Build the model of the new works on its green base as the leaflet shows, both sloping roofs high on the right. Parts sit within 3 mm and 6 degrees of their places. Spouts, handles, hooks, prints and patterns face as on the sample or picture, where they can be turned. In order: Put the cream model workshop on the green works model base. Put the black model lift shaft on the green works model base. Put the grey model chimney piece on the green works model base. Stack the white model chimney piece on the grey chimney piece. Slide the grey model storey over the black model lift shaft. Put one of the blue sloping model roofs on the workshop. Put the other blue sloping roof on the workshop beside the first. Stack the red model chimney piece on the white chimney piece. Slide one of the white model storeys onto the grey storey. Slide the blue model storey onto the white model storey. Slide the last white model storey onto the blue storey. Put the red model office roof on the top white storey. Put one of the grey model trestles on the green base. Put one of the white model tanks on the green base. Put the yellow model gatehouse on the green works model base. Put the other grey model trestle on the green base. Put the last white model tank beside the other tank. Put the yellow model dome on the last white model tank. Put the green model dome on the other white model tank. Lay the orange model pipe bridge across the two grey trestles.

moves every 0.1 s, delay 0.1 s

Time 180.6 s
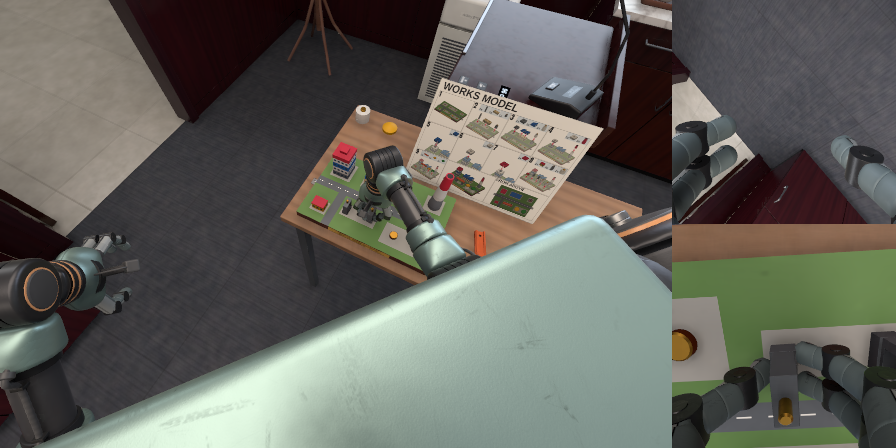C563 R528695355499600500412499547013t500485645i512515646m488515646e555626282 L404632293483589542518545413066t500542645i512459647m488459647e424627205

R500506499
R500507500
R500504500
hold
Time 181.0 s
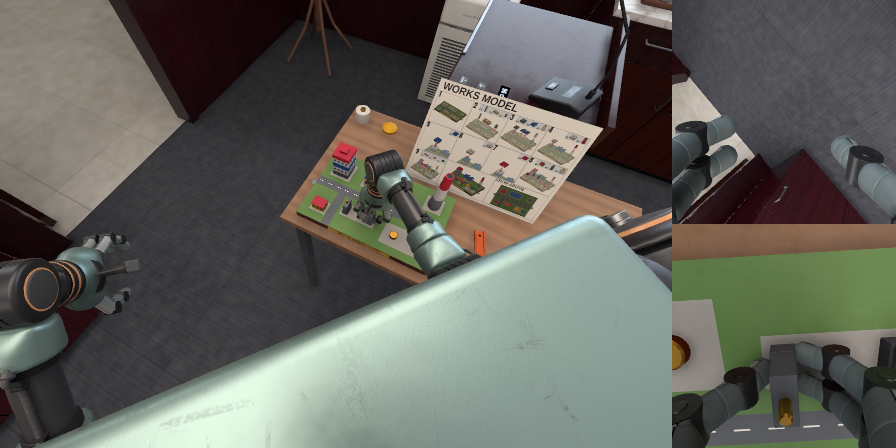C563 R527698356498600499412499547012t500485645i512515646m488515646e555626282 L404632293483589542518545413066t500542645i512459647m488459647e424627205

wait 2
R501499499t500508497i500493498m500493498
Rt500500501i500499500m500499500
Rt500498500i500501500m500501500
Rt500497500i500503500m500503500
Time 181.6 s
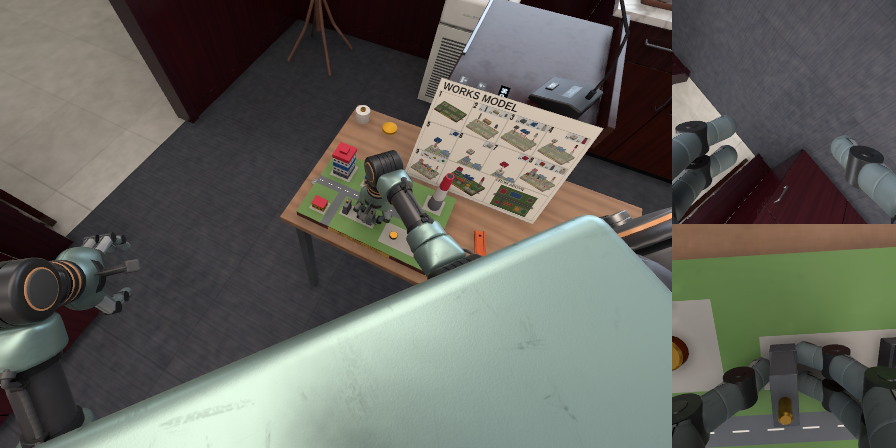C563 R527698356498600500412499547015t500484646i512515647m488515646e555626282 L404632293483589542518545413066t500542645i512459647m488459647e424627205

Rt500497499i500504499m500504499
Rt500494500i500507500m500506500
Rt500493500
hold
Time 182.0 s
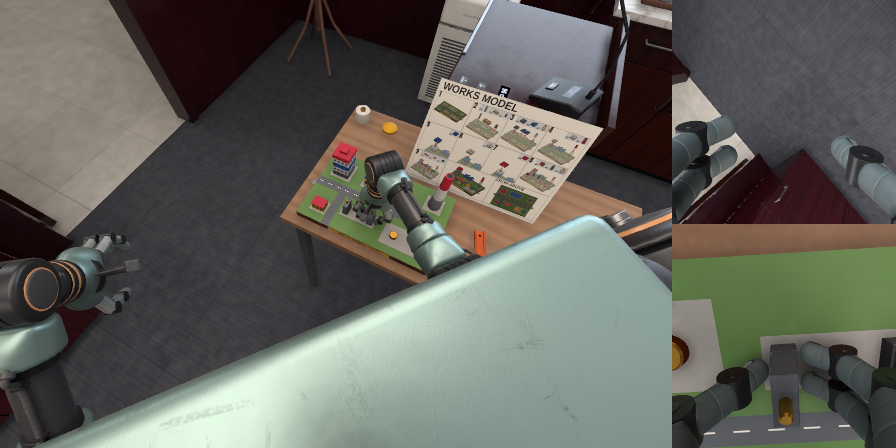C563 R528698355498600499412499547023t500480645i512520646m488520646e555626282 L404632293483589542518545413066t500542645i512459647m488459647e424627205

R500494499
R500485499
R500475500
R501467500t500501500
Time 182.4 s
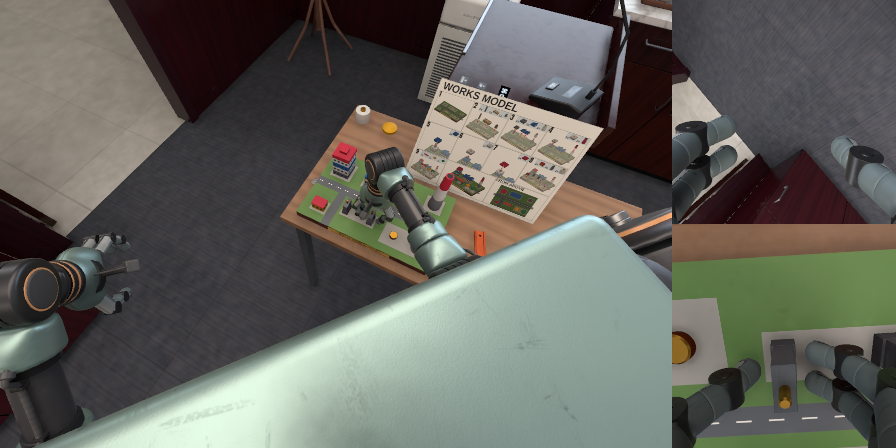C563 R527694355498600500412499547030t500475645i512523647m488522646e556626281 L404632293483589542518545413066t500542645i512459647m488459647e424627205

R502468501501499500500
R505476504502496499500
R512483512504492497500t500491500i500509500m500510500
R521483524508487496500t500482500i500518500m500519500
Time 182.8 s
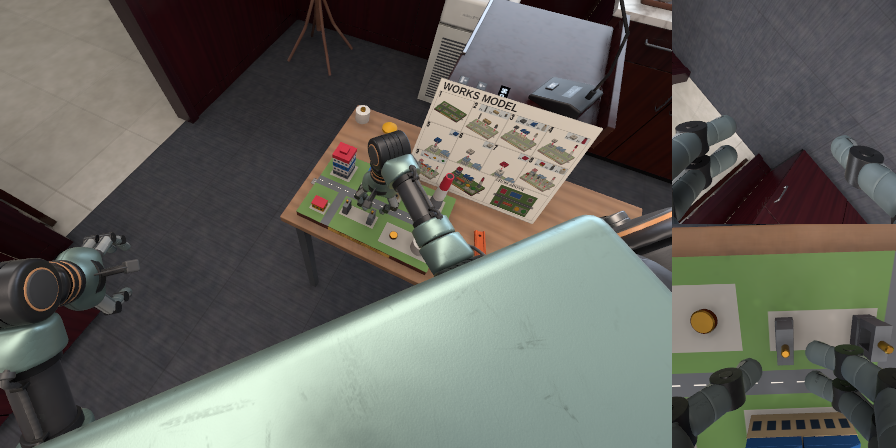C563 R529682357499600502410499543030t500476645i512523647m488522646e558626282 L404632293483589542518545413066t500542645i512459647m488459647e424627205

R528483532511484495500t500480500i500520500m500520500
R532485535513482496500t500486500
R528489530512485497500
R520492520509490498500m500503500
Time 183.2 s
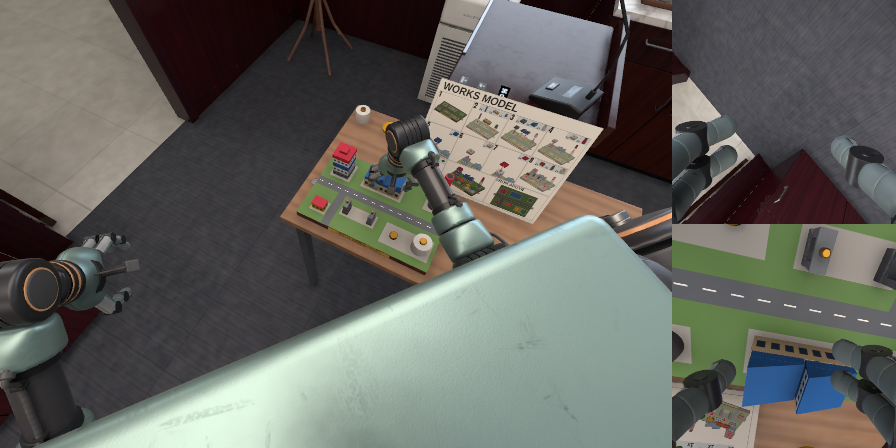C563 R542676372503598519402500520069t500456645i512542647m488542646e566624286 L404632293483589542518545413066t500542645i512459647m488459647e424627205

R511494512505495499500
hold
R500499500501500500500
hold
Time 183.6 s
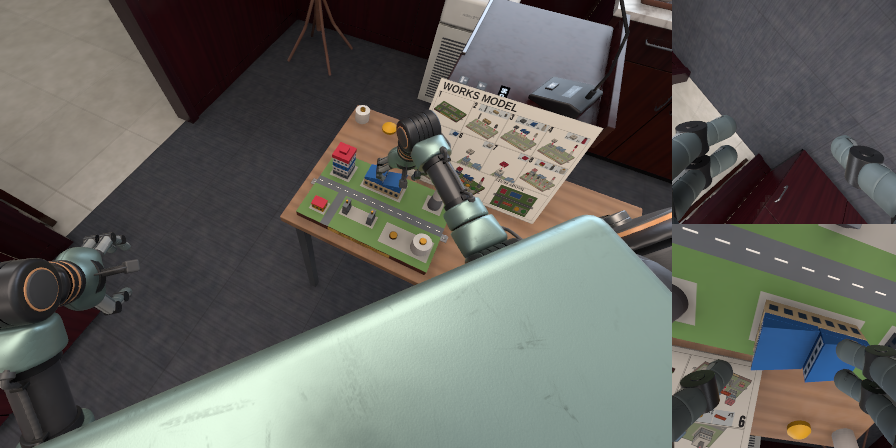C563 R545674377503597525401500513071t500455645i512544647m488543646e571622287 L404632293483589542518545413066t500542645i512459647m488459647e424627205

hold
B502498501
B509493504
B518486508
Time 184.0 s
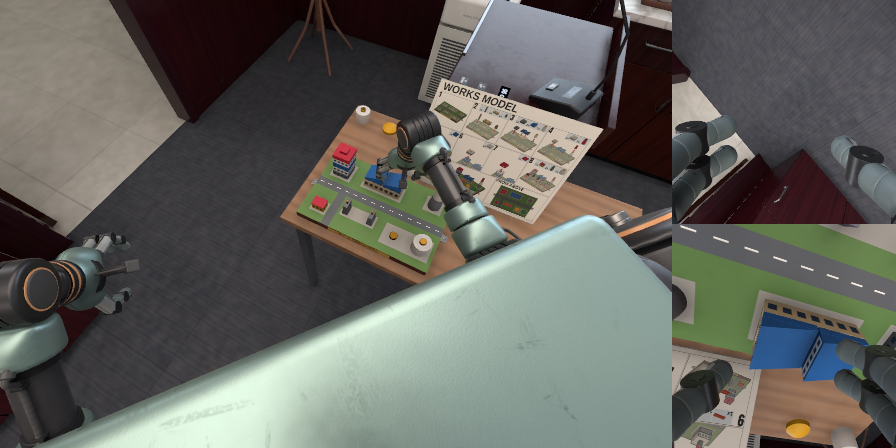C563 R545674377503596526401500513071t500455645i512544647m488543646e571622287 L404632293483589542518545413066t500542645i512459647m488459647e424627205

B528479512
B537472515
B544467518
B547464520
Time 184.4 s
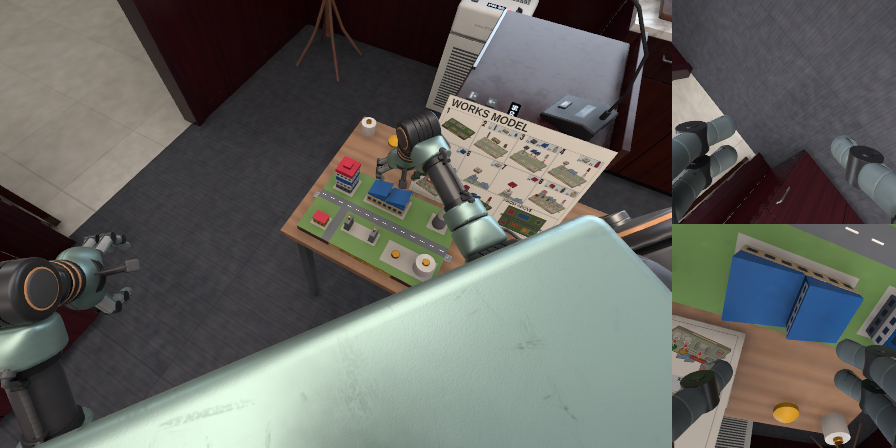C563 R545674378503596526401500513071t500455645i512544647m488543646e571623285 L404632294483589542518545413066t500542645i512459647m488459647e424627204

B549463522
B549463522
B549463521
B546465520
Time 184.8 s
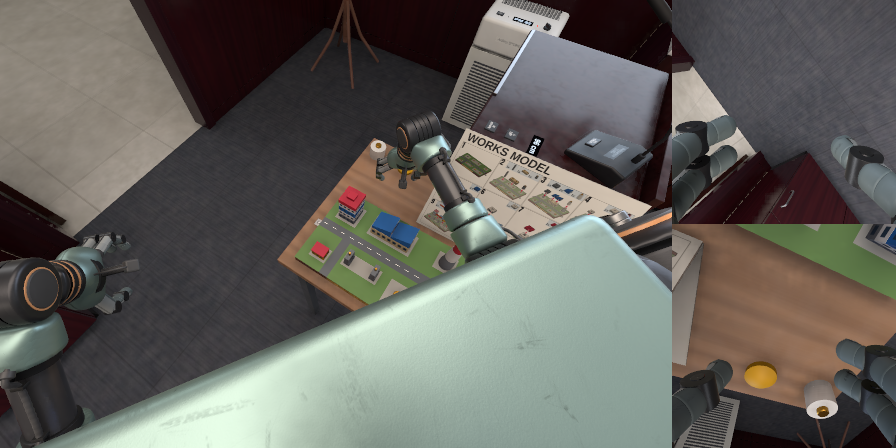C563 R545674377503597526401500513071t500455645i512544647m488543646e570622283 L404632293483589542518545413066t500542645i512459647m488459647e423627202

B541469518
B533475514
B526480511
B517487508
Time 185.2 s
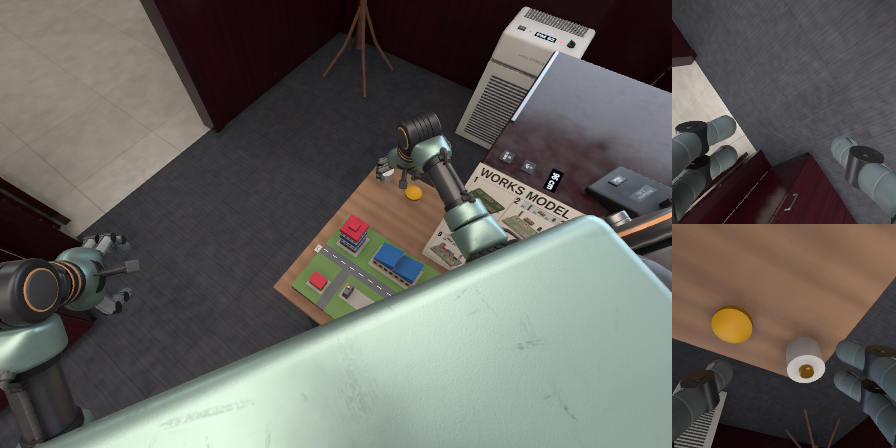C563 R545675376503597525401500513071t500455645i512544647m488543646e570622283 L404632292483589542518545412066t500542645i512459647m488459647e423626201

hold
hold
hold
hold
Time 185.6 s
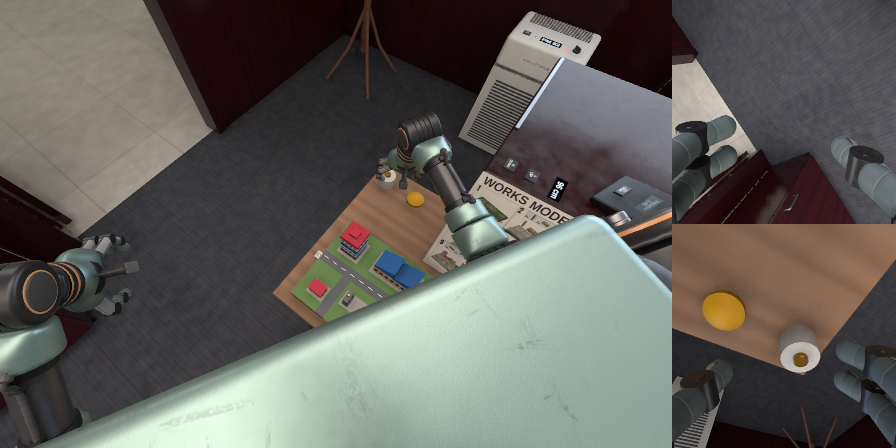C563 R545674376503597526401500513071t500455645i512544647m488543646e571622285 L404632292483589542518545412066t500542645i512459647m488459647e423626203

hold
hold
hold
hold
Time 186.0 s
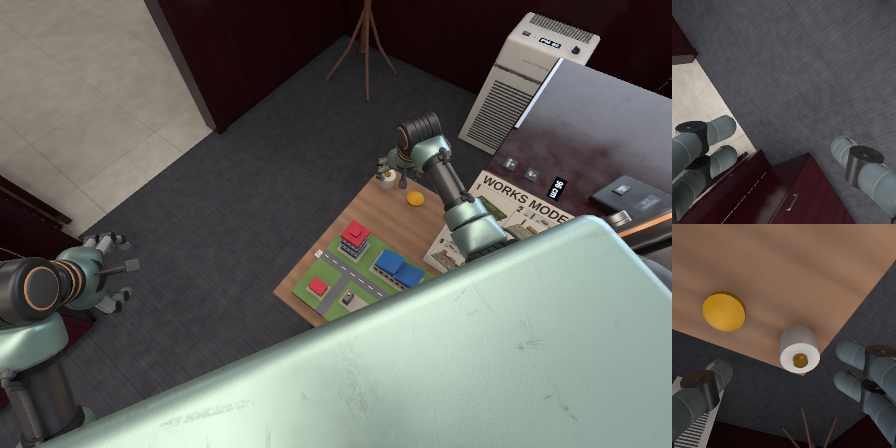C563 R545674377503597526401500513071t500455645i512544647m488543646e571622287 L404632293483589542518545413066t500542645i512459647m488459647e424627205

hold
hold
R499503505t500503500i500497500m500498500
R498508513t500504500m500497500
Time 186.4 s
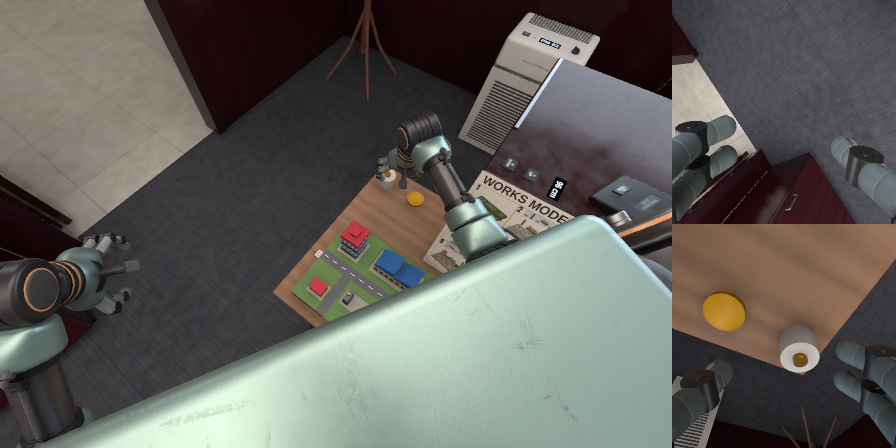C563 R545674377503597526401500513071t500455645i512544647m488543646e571622287 L404632293483589542518545413066t500542645i512459647m488459647e424627205

R497511523t500503500m500498500
R497515529t500504500i500497500m500496500
R496518529501500500500t500500501i500499500m500499500
R497519524t500499500
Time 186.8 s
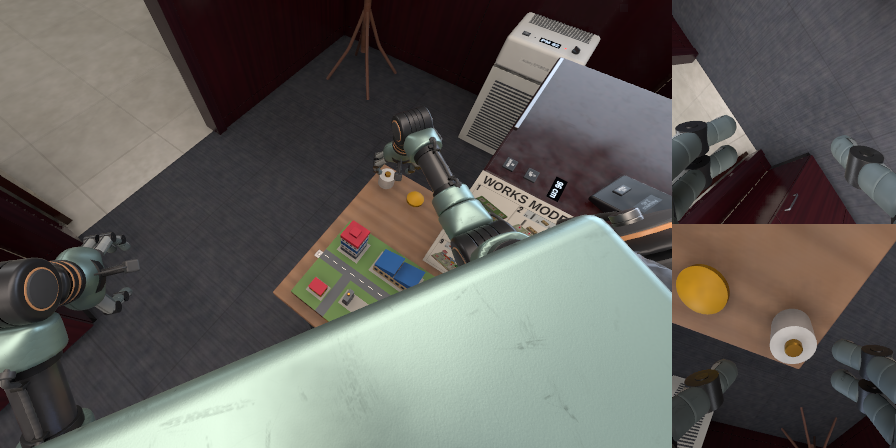C563 R544681388503597526401500513064t500459645i512541647m488540646e565620295 L404632293483589542518545413066t500542645i512459647m488459647e424627205

R498517515m500501500
R499512506500500500500
R500506501
hold
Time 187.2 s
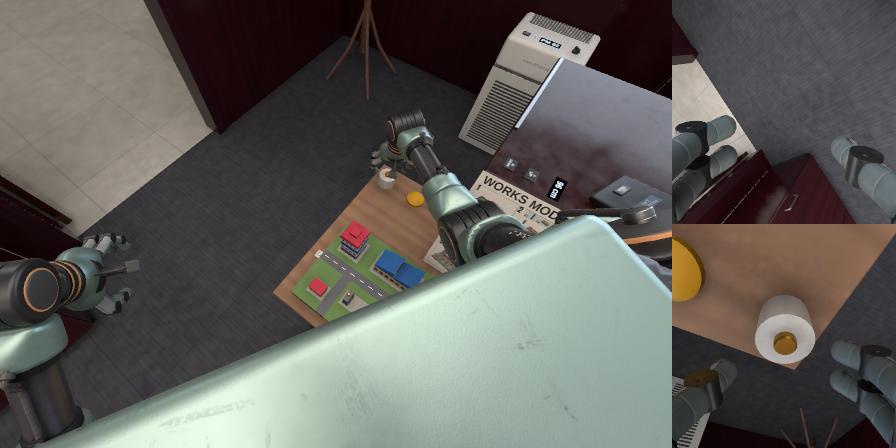C563 R543688394503597526401500513066t500458645i512540647m488540646e559616302 L404632293483589542518545413066t500542645i512459647m488459647e424626204

hold
hold
hold
R500507500
R500516500t500504500i500496500m500496500
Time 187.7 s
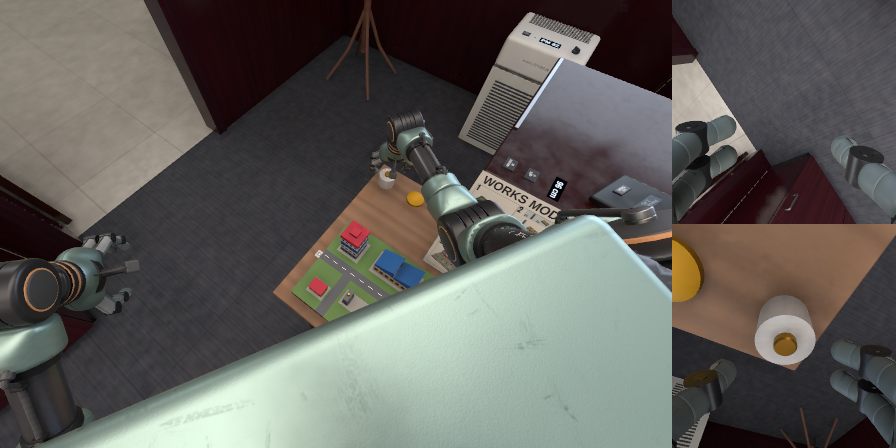C563 R543688394503597526401500513066t500458645i512540647m488541646e559616302 L404632293483589542518545413066t500542645i512459647m488459647e424626204

R500522500t500512500i500488500m500488500
R500526499t500512500m500488500
R499522499500500500500t500503500i500498500m500498500
R499515498t500511498i500491499m500492499
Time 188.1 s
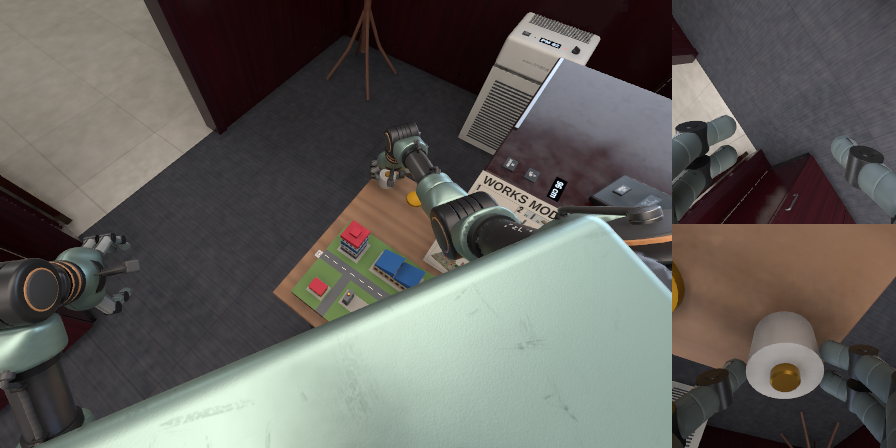C563 R543699394503597526401500513048t500467646i512532647m488531647e556614305 L404632293483589542518545413066t500542645i512459647m488459647e424626204

R500508498t500518495i500486497m500487497
Rt500522494i500483496m500483496
Rt500519494i500485496m500485496
Rt500518495
Rt500517496i500486497m500486497
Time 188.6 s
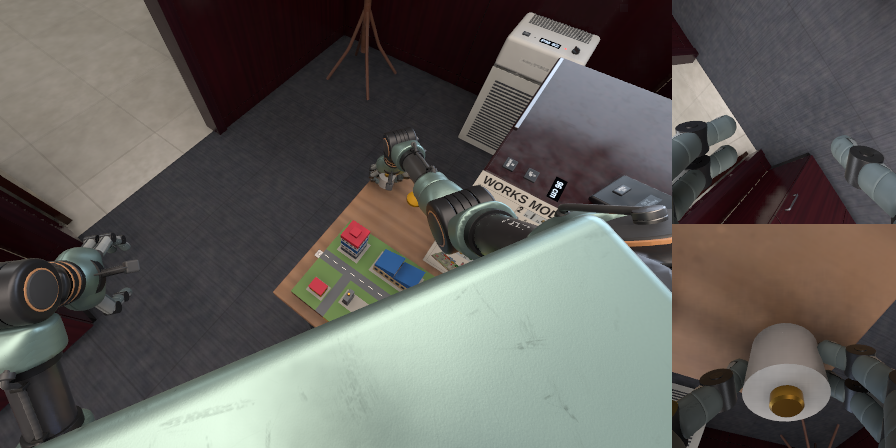C563 R543702394503597526401500513044t500469645i512530646m488530646e554613307 L404632293483589542518545413066t500542645i512459647m488459647e424626205

Rt500516496i500487497
R501498499t500515497m500487498
R501494499t500514497i500488498m500488498
R501488497499498500500
R500483488498494500500i500489498m500489498
R500481477498490501500t500513497i500490498
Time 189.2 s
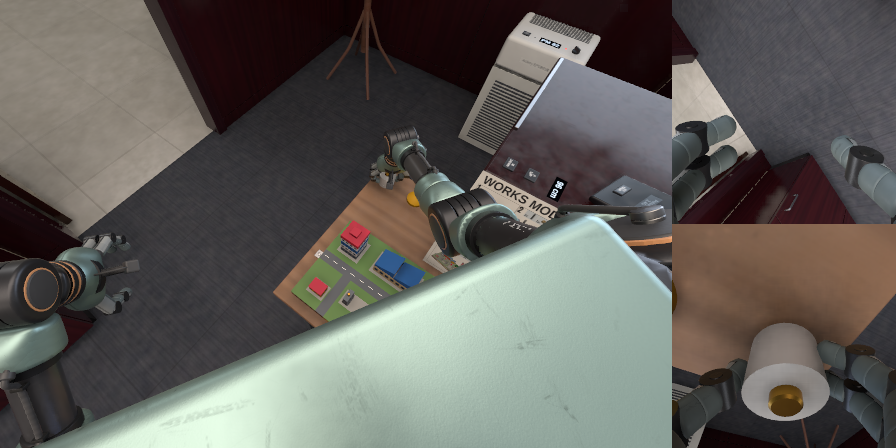C563 R543701394503597525401500513044t500469645i512530647m488530647e555614306 L404632293483589542518545413066t500542645i512459647m488459647e424626204

R500479466498487501500m500490498
R499477459497485501500
R498476453497483500500t500512497
R497475448498482500500i500491498
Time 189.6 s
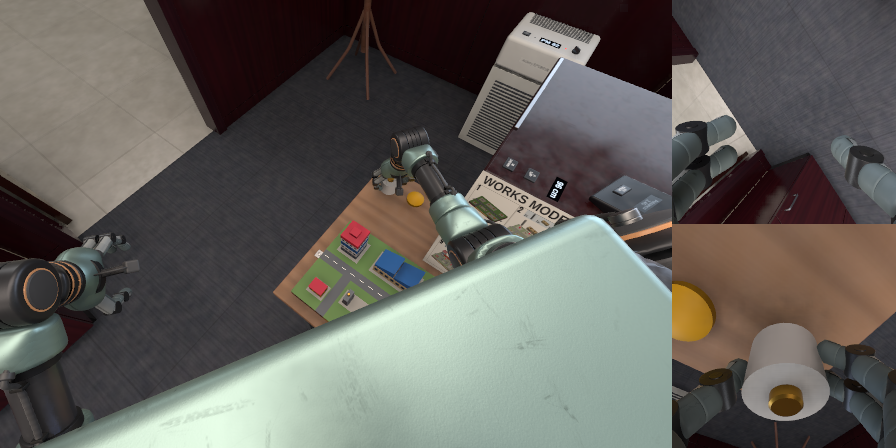C563 R543691380498598521400499493045t500469645i512530647m488530647e565622291 L404632293483589542518545413066t500542645i512459647m488459647e424626204

R497475442498480501500
R497477440498478501500
R497480439498477500500
R497482438498477500500
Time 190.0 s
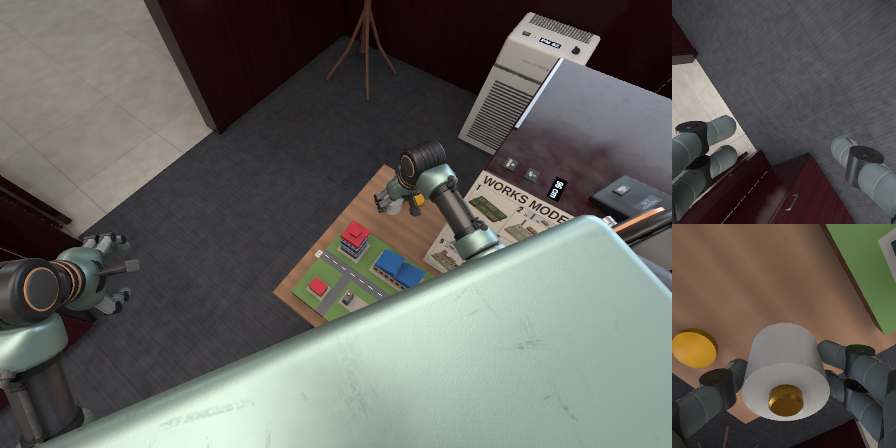C563 R541681356492598517407499464045t500469645i512530647m488530647e578625273 L404632293483589542518545413066t500542645i512459647m488459647e424627205

R497486438499477500500
R497490439499477501500
R497494437499477501500
R497498436500477501500
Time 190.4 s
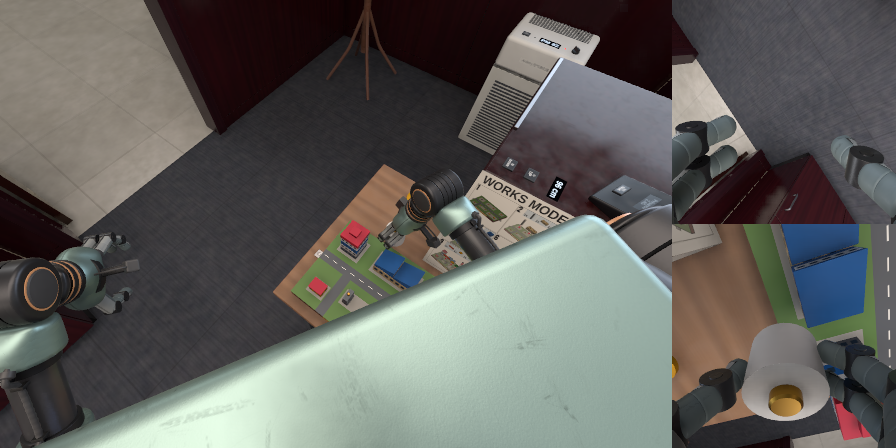C563 R540675329487598512425498434045t500469645i512530647m488530647e588622254 L404632293483589542518545413066t500542645i512459647m488459647e424627205

R498503437501478501500
R499508437501479501500
R499514439501480502500
R500519440501481502500
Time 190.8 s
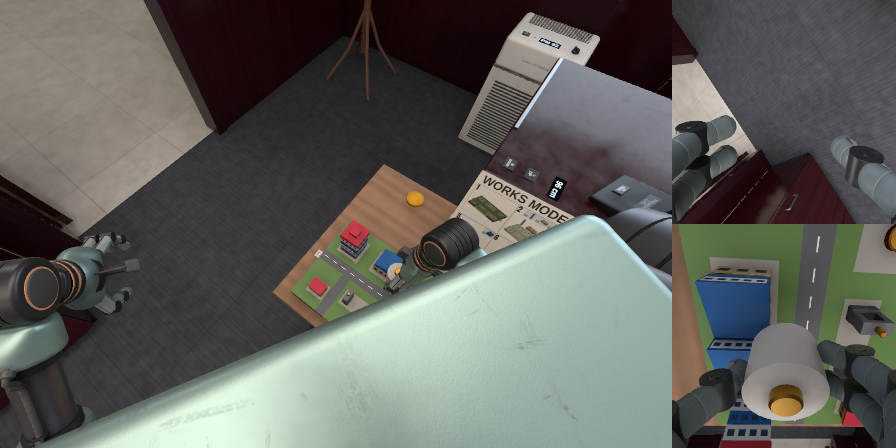C563 R538676301482598508451498413045t500469645i512530647m488530647e590614229 L404632293483589542518545413066t500542645i512459647m488459647e424627205

R501522445501482502500
R501525452502484503500
R501524463502487503500
R502518477501490502500
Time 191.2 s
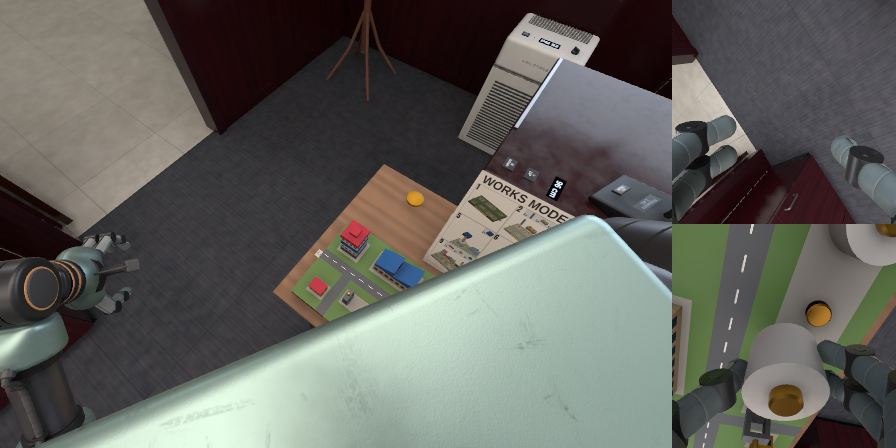C563 R538686277477597505476499403045t500469645i512530647m488530647e584602207 L404632294483589542518545413066t500542645i512459647m488459647e424627206

R502511488501493502500
R501504496
hold
hold
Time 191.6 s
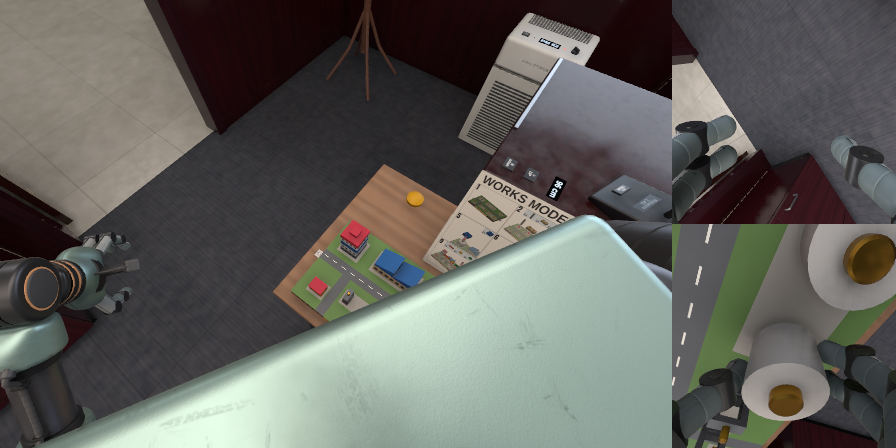C563 R539691270474597504487500401045t500469645i512530647m488530647e584599203 L404632293483589542518545413066t500542645i512459647m488459647e424627205

hold
hold
hold
R500500501
hold
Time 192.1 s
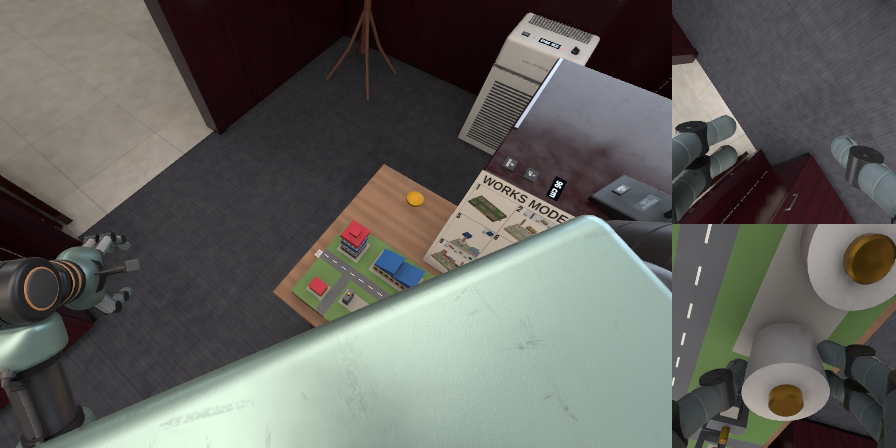C563 R539691270474597504487500401045t500469645i512530647m488530647e584599203 L404632293483589542518545413066t500542645i512459647m488459647e424627205

R500499501
hold
hold
R501503499500500499500
R502506499
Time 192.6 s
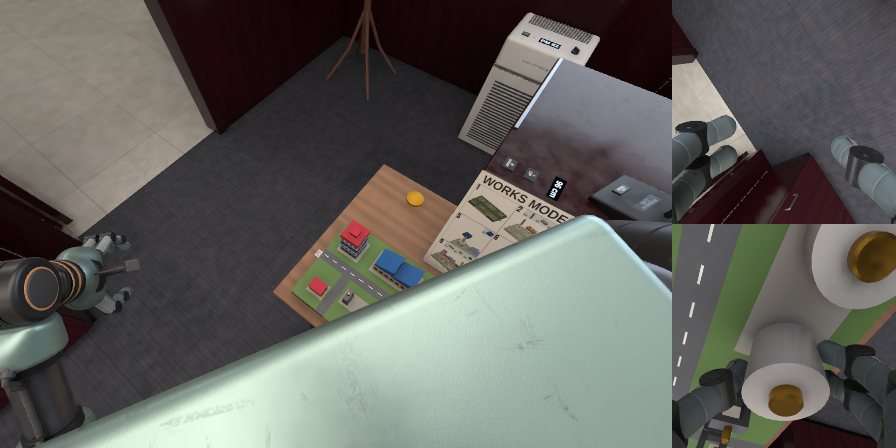C563 R539692270474597504487500401045t500469645i512530647m488530647e584600204 L404632293483589542518545413066t500542645i512459647m488459647e424627205

R502506499
R501505500
R500506500
R500507500
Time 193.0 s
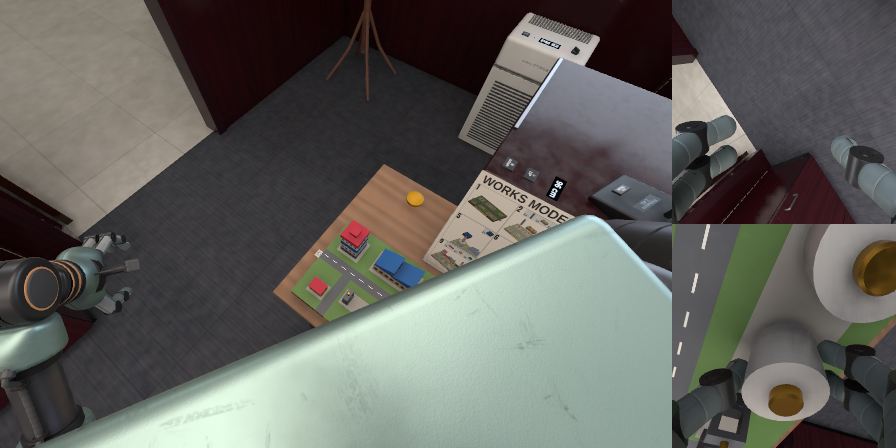C563 R539694270475597504487500401045t500469645i512530647m488530647e583601204 L404632293483589542518545413066t500542645i512459647m488459647e424627205

hold
R500501500
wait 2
R500500500t500509498i500493498m500492498
R500499500t500503500i500497500m500497500
Rt500499500i500501500m500501500
Rt500498500i500502500m500502500
Rt500497500i500503500m500503500
Rt500496500i500504500m500504500
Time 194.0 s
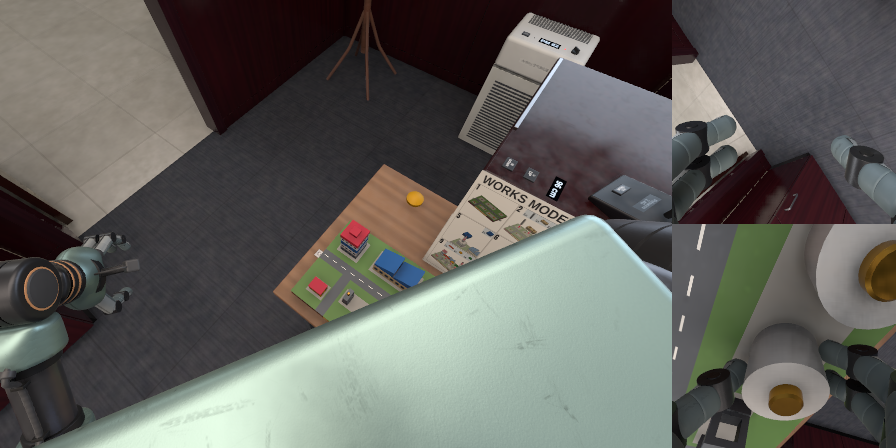C563 R539696270475597504487500401049t500466645i512532647m488533647e582601205 L404632293483589542518545413066t500542645i512459647m488459647e424627205

Rt500492500i500508500m500507500
Rt500494500
hold
R501498499
R501489499
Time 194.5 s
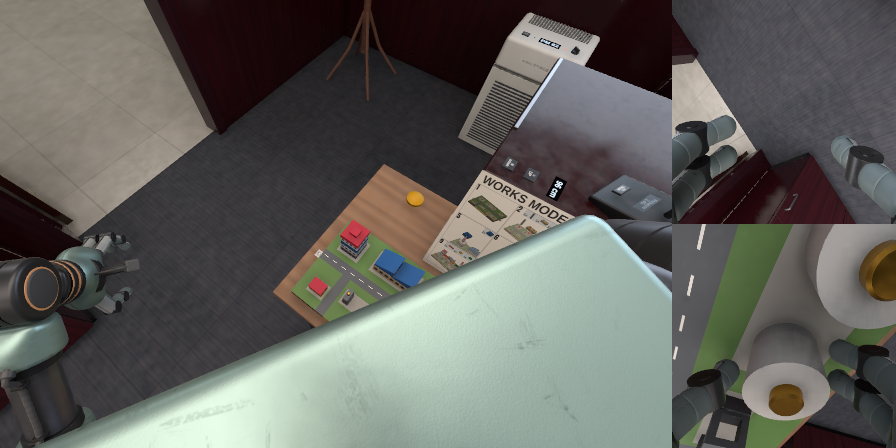C563 R539696270475597504487500401062t500460645i512539647m488539647e582601204 L404632293483589542518545413066t500542645i512459647m488459647e424627205

R500480500m500501500
R500476500
R501475501t500497500i500502500m500503500
R502480506499501499500
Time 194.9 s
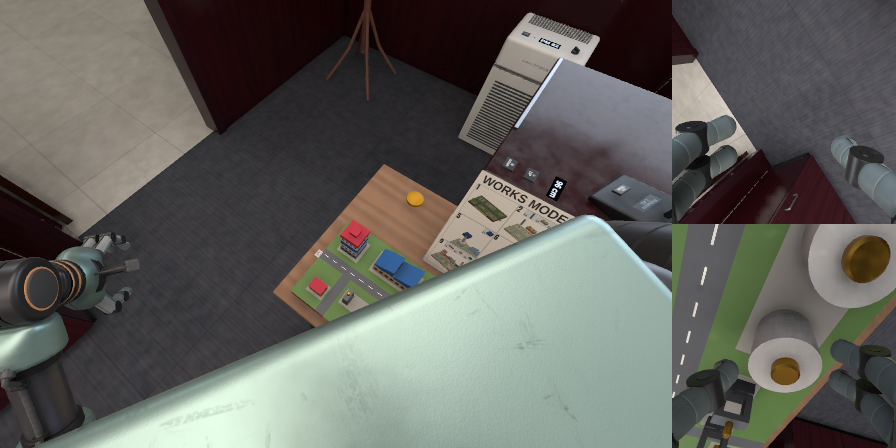C563 R539689270475597504486500401063t500459645i512540647m488540647e584599203 L404632293483589542518545413066t500542645i512459647m488459647e424627205

R503486516498502498500t500498500m500502500
R505487532498502497500
R506486545497503497500
R505487556497504496500
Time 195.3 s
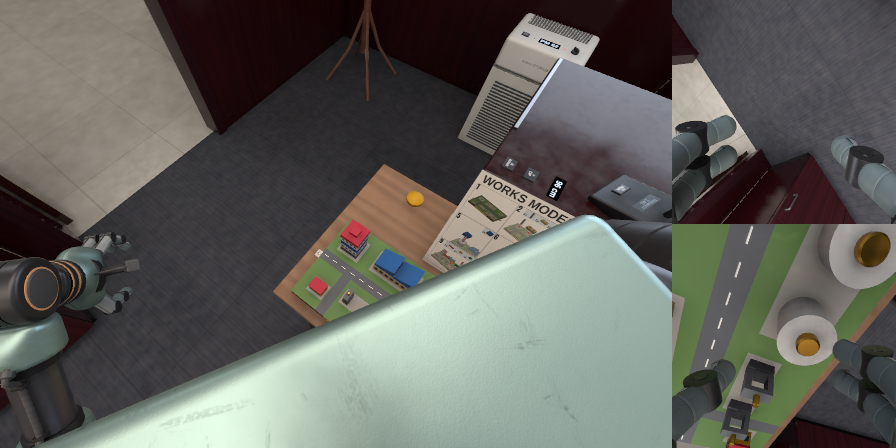C563 R540682275477597503485499401067t500457645i512542647m488542647e591602210 L404632294483589542518545413066t500542645i512459647m488459647e424627206

R504488563498504495500
R502492563498505495500
R501495563498505495500
R502499564499505495500
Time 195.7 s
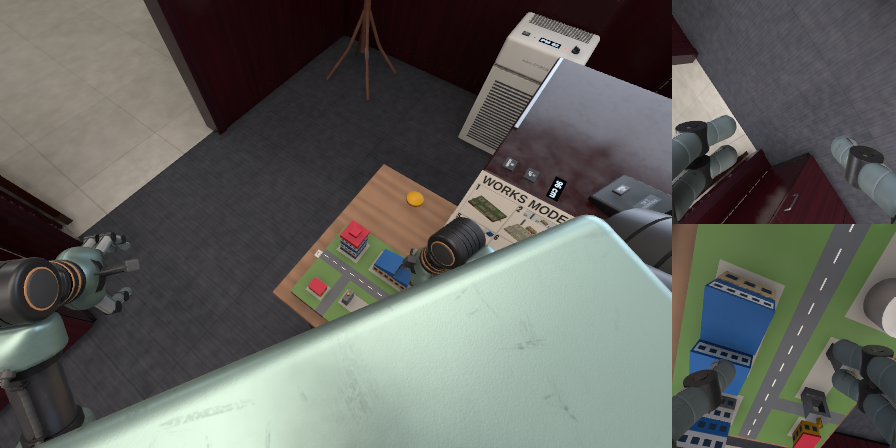C563 R542677303484599500477496403068t500457645i512542647m488542647e596614238 L404632293483589542518545413066t500542645i512459647m488459647e424627205

R504503564500505496500
R507508564500504496500
R510511562500504496500
R515515560501504496500
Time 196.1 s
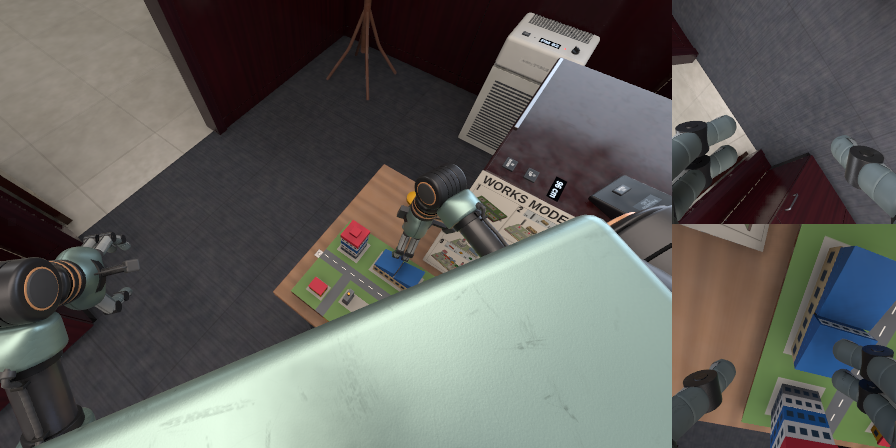C563 R545678332491600499470496405068t500457645i512542647m488542647e588622263 L404632293483589542518545413066t500542645i512459647m488459647e424627205

R519517557501503496500
R523519555501503496500
R526520552501503497500
R528521547502502497500
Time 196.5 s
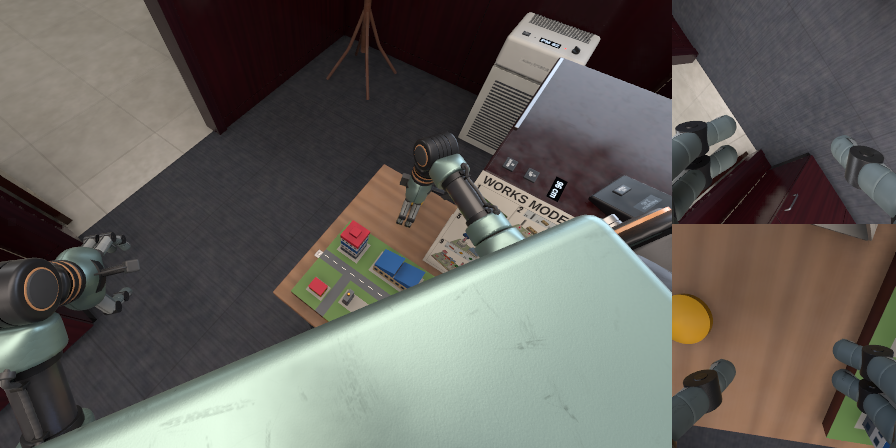C563 R553686358496600498465497406068t500457645i512542647m488542647e579621284 L404632293483589542518545413066t500542645i512459647m488459647e424627205

R526520539502502497500
R519515526
R512510515
R506505506
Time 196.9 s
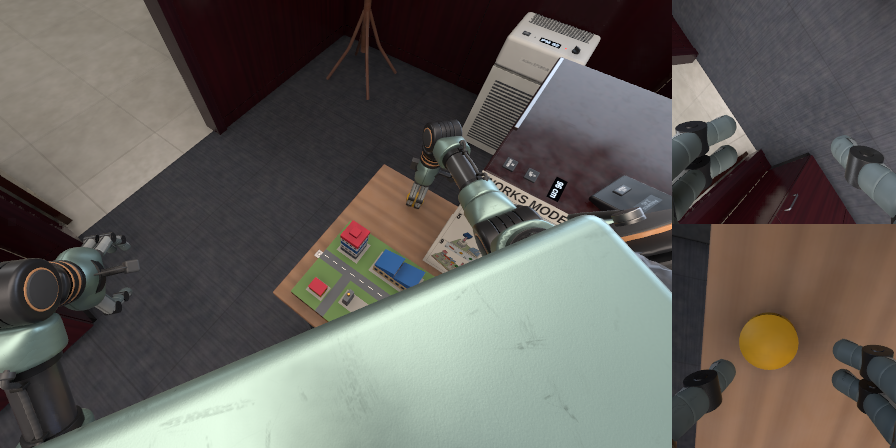C563 R563694376499600499462498408068t500457645i512542647m488542647e573615300 L404632293483589542518545413066t500542645i512459647m488459647e424626204

R502501501501500499500
hold
hold
hold
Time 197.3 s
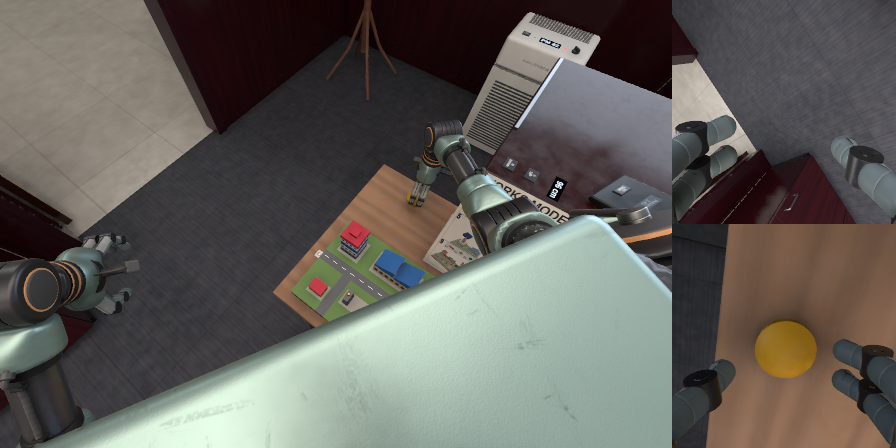C563 R565696378500600499462499408068t500457645i512542647m488542647e572614302 L404632293483589542518545413066t500542645i512459647m488459647e424626204

hold
R500499498
hold
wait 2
R499507499501501500500
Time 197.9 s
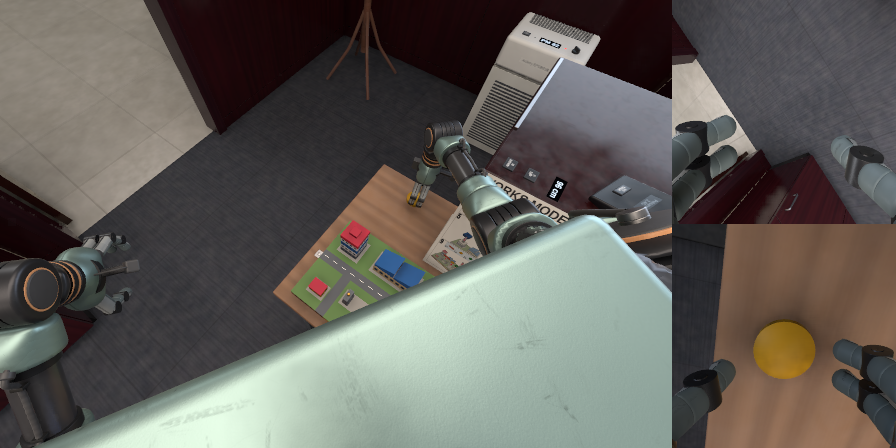C563 R565696377500600499462500408068t500457645i512542647m488542647e572614302 L404632293483589542518545413066t500542645i512459647m488459647e424627205

R499516499t500504500i500496500m500496500
R499519499t500512500i500488500m500488500
R500516500t500512500
R500509499t500504500i500497500m500497500
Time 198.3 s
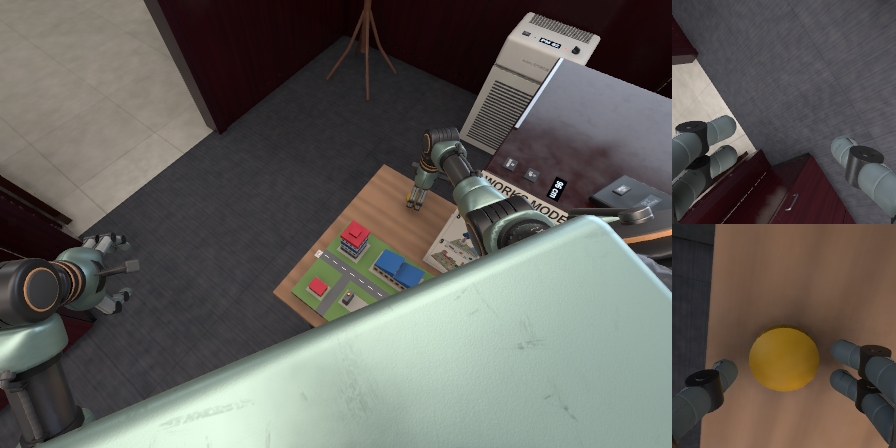C563 R565702377500600500461500408061t500461646i512538647m488538647e570614304 L404632293483589542518545413066t500542645i512459647m488459647e424627205

Rt500512497i500491498m500491498
Rt500518495i500486497m500486497
Rt500520495i500485497m500485497
Ri500485497m500484497
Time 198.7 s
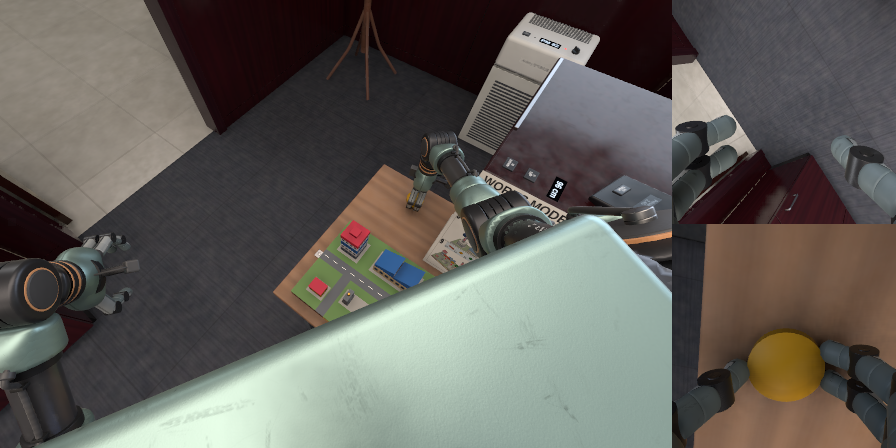C563 R565704378500600500461500408047t500468645i512532646m488532646e568613305 L404632293483589542518545413066t500542645i512459647m488459647e424627205

Rt500517496m500485497
Rt500516496i500486497m500486497
Rt500515497i500487498m500487498
R500499500t500514497i500488498m500488498
R500494500
R498487499t500513497i500489498
